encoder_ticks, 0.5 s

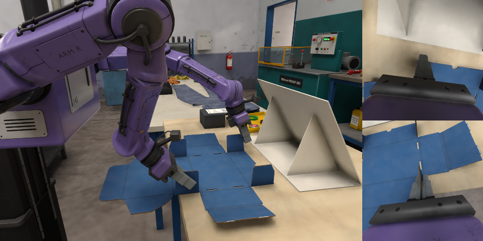R joints 115 12 31 134 -132 -80 -12, 423 -106 39, 72 4 -70, 6 -100 0, 6. L joints 95 20 59 67 -75 -61 -109, 675 141 54, 36 2 -93, 5 -100 0, 0. Torso joints 829. Base. Camera 372 -675 413, 6 95 -31, 100 -7 -4
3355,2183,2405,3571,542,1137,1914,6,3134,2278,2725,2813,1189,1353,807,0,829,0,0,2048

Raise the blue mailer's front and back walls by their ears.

3356,2183,2405,3571,543,1138,1914,4,3195,2317,2734,2895,1316,1242,820,3,829,0,0,2048
